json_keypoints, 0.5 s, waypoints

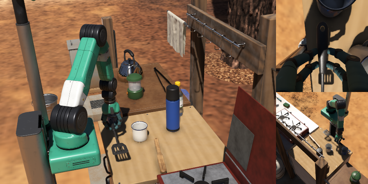R 270 337 86, 0 0 -100, 100 1 0, 17, tips 18 -15 146, 18 18 146, -18 16 146, -18 -14 146. Camera 89 -1239 1072, 18 88 -45, 97 -23 -5
{"arm": {"points": [270.2, 336.9, 206.0, 251.5, 337.1, 86.1, 288.5, 337.5, 86.0], "thumb": [18.4, -14.7, 145.8], "index": [18.4, 18.4, 146.3], "middle": [-18.4, 15.8, 145.9], "ring": [-18.4, -13.7, 145.7]}}

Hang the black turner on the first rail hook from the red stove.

{"arm": {"points": [370.7, 282.6, 350.2, 362.6, 288.8, 230.1, 383.4, 278.6, 230.4], "thumb": [18.4, 8.7, 134.0], "index": [18.4, -16.5, 127.6], "middle": [-18.4, -17.9, 127.3], "ring": [-18.4, 17.9, 127.1]}}
